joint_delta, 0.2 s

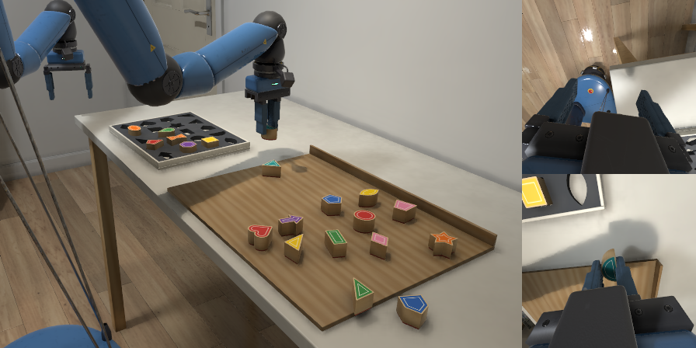R joints -6 21 85 0 -107 -78, 558 -163 82, 0 0 -100, 100 -9 0, 23. L joints 40 2 109 0 -111 20, 356 447 68, 0 0 -100, 87 -50 0, 94. Torso joints 710. Base. Camera -227 -974 462, 63 66 -41, 73 -68 2

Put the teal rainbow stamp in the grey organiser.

R447511484503502319498 B500500500
